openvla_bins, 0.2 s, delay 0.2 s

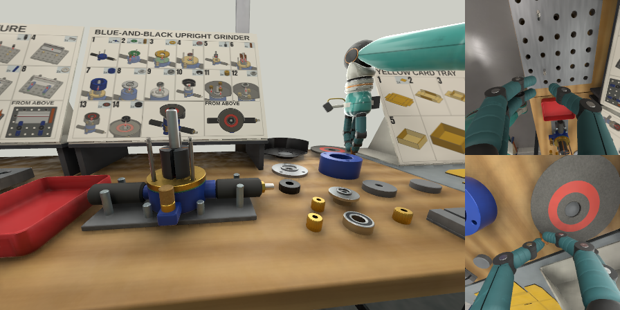R 345 -22 470, 7 98 18, 35 -19 92, 24, tips 0 -5 143, 12 8 144, -12 64 147. L -479 -82 114, 0 96 28, 7 -28 96, 19, tips 0 19 145, 12 -18 146, -12 -18 147. Base. Head -6 16. Camera 147, 0 -96 -27

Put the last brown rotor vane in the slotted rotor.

129 120 124 136 126 134 19 128 128 128 128 128 128 128 128 128 128 128 128 128 128 128 39 128 128 128 128 128 128 128 128 128 128 128 128 128 128
